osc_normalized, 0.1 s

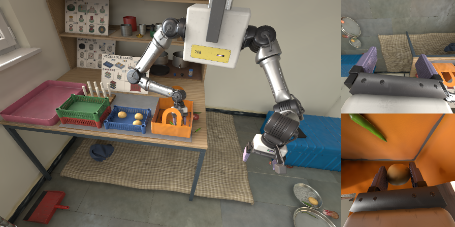R 246 -93 84, 35 19 -92, -48 88 0, 51. L 550 302 287, 0 0 -100, 0 -100 0, 94. Base. Camera 1028 92 813, -74 -23 -63, -33 94 4

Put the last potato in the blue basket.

[-0.008, -0.125, 0.074, -0.005, 0.024, -0.007, 0.20, 0.000, 0.000, 0.000, 0.000, 0.000, 0.000, -1.00, 0.000, 0.000, 0.000]
